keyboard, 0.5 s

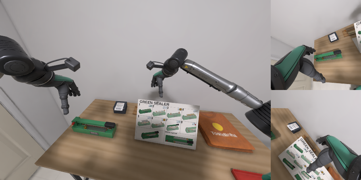R 125 262 456, 0 100 0, -20 0 98, 96, tips 15 -12 123, 21 106 124, 4 106 125, -13 107 122, -28 104 102. L -258 227 297, 0 100 1, 20 1 -98, 96, tips 15 12 123, 21 -106 124, 4 -106 125, -13 -107 122, -28 -104 102. Base. Head -12 29. Camera 660, 0 50 87, 100 0 0

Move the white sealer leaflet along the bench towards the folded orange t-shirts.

R> d37 f35 w28 k10 e8 x31 thumb 0 21 1 index 0 -21 1 middle 0 -21 0 ring 0 -21 0 little 1 -14 6
